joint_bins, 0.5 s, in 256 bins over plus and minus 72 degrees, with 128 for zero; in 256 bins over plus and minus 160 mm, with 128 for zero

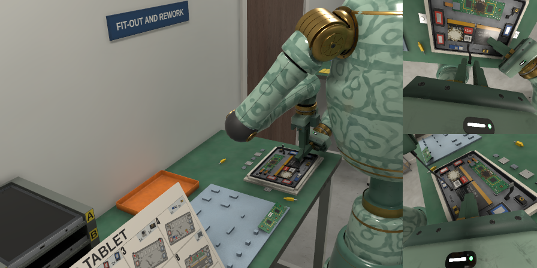R joints 30 4 -60 52 -101 67 -118, 330 104 33, -27 83 -49, 95 31 0, 0. L joints 20 37 -60 131 75 -124 -31, 252 135 134, 7 -6 -100, 58 -81 9, 16. Torso joints 479. Base. Camera -778 769 717, 88 -23 -41, -28 -96 -5

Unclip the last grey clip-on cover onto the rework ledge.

128 128 128 128 128 128 128 0 141 127 123 122 152 100 200 48 128 128 128 128
